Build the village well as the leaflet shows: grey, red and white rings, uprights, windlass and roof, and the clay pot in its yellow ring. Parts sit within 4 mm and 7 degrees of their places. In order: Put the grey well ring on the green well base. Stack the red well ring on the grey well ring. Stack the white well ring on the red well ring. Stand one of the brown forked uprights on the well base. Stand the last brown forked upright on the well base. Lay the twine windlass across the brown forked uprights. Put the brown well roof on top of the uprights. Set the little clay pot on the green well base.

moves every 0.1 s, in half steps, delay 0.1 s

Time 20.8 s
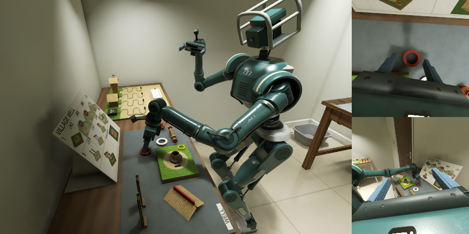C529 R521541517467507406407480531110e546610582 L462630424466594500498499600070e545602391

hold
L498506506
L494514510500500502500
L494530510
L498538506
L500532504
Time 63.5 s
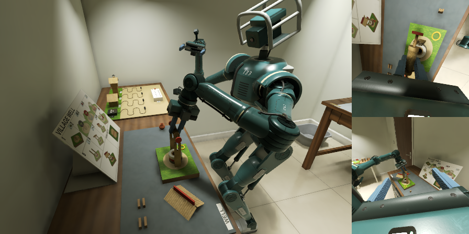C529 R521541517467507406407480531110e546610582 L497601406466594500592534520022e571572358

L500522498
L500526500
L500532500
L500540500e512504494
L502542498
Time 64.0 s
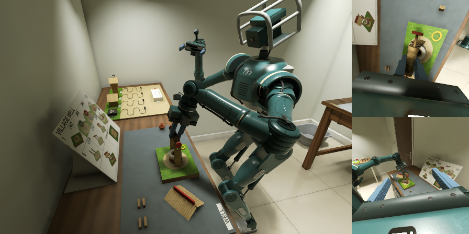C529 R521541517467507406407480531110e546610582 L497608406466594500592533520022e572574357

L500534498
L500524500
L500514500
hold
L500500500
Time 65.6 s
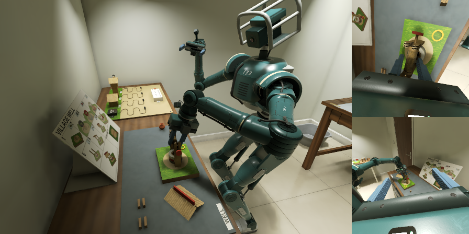C529 R521541517467507406407480531110e546610582 L497614405466594500592533520035e573575357

L500444500502500500489
L502432488504494498500
L505426470508488494500
L512452444514482492500
L515492419518476489500
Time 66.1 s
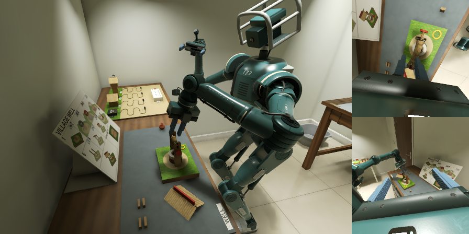C529 R521541517467507406407480531110e546610582 L498598399469595503591529529024e574570356

L517524405520474489500
L515538405520474489500
L515544411520474491500
L515548413520472493500
L515550413522472493500
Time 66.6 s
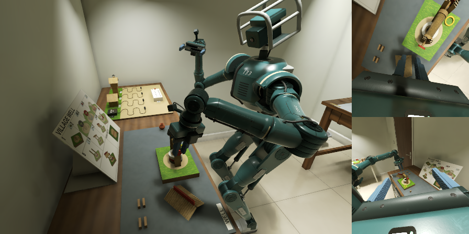C529 R521541517467507406407480531110e546610582 L502607375476596514583513554024e587572352

L513554417522474495500
L510556430518478497500
L508558448514482498500
L505548468508488500500
L502534486
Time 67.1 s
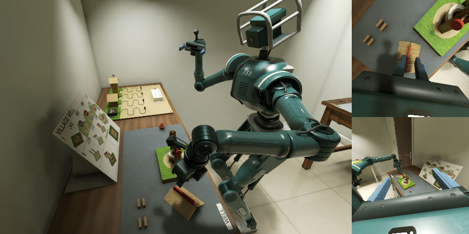C529 R521541517467507406407480531110e546610582 L504622359476594525572500570024e593574351

L500518498
hold
L500502500
hold
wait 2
L502508502500500498500
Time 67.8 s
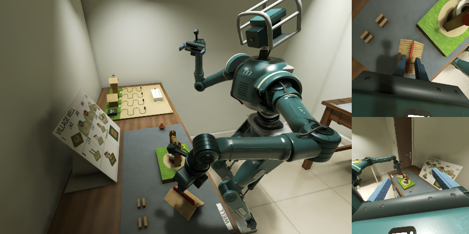C529 R521541517467507406407480531110e546610582 L504624359475594525571500570024e593574351

L502520502
L502534500
L500538500
L500532500
L500518500
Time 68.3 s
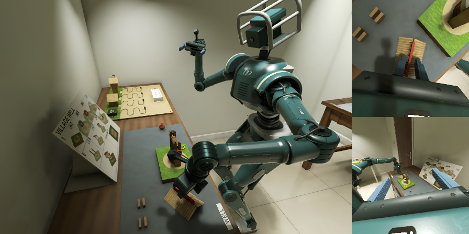C529 R521541517467507406407480531110e546610582 L504632359476594525571500570024e593576351

hold
L500502500
L500500500500498500476
hold
hold
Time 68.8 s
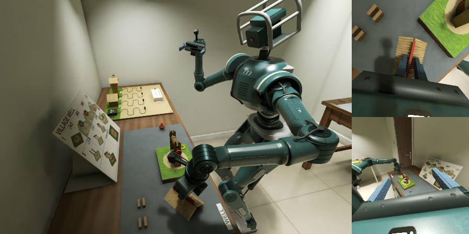C529 R521541517467507406407480531110e546610582 L504633359476594525571500571011e593576351

hold
hold
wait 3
L500490500
L500476500500502500500
L500452502500508500500
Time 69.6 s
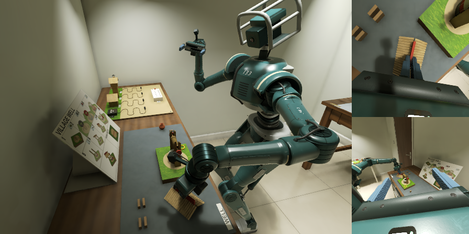C529 R521541517467507406407480531110e546610582 L504630359476594525571500570005e593575351

L500432506502512500500
L498414514502518500500
L497404522500524500500e476482501
L493400536500526498500
L492404548500526498500
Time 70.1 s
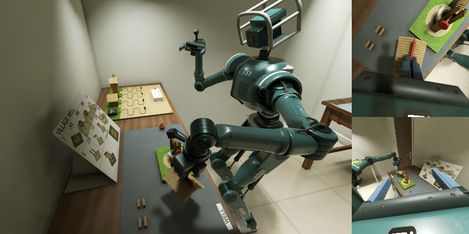C529 R521541517467507406407480531110e546610582 L504607363481594529583500556005e588572352

L490420564500524500500
L487434579500524500500
L485452593500526500500
L484468601500526500500
L482478605500526500500
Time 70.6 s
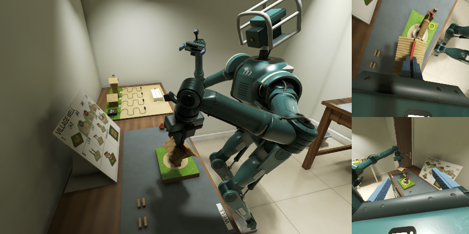C529 R521541517467507406407480531110e546610582 L501592385488594531593500536005e576570355

L482484603500524500500
L483494593500518500500
L489504576500514500500
L494514544
L497520516
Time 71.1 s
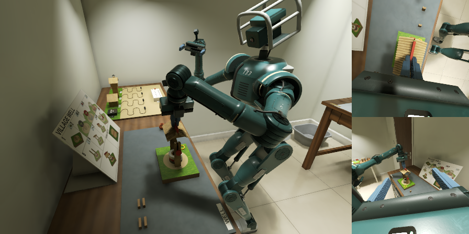C529 R521541517467507406407480531110e546610582 L498591406493594532598500521005e565570361

L498514502
L500506500
hold
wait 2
L500506498
L500512496
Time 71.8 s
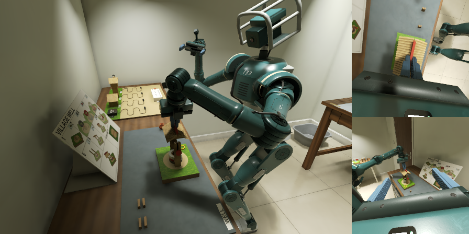C529 R521541517467507406407480531110e546610582 L498593407493594533598500521005e566571361

L500518496498500500500
L500520498
L500522500
L500526500
L500524500e508502496
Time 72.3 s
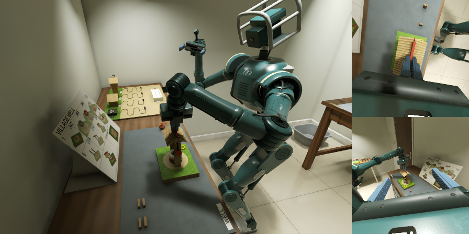C529 R521541517467507406407480531110e546610582 L498598406493595532598500521005e567573360

L500518500
L500510500
hold
hold
hold
